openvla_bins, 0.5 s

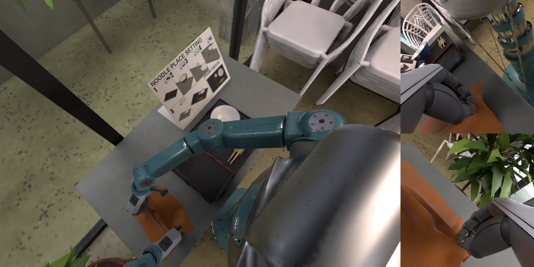R -239 307 795, 6 40 91, -64 72 -27, 0, tips 16 46 122, 22 57 125, 5 55 123. L -94 414 740, 6 40 92, -64 72 -27, 0, tips 14 -45 122, 21 -58 125, 4 -56 124. Base. Camera 1681, -6 -40 -91

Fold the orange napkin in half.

129 134 143 128 128 128 0 128 128 128 128 128 128 128 128 128 128 132 137 128 128 128 0 128 128 128 128 128 128 128 128 128 128 128 128
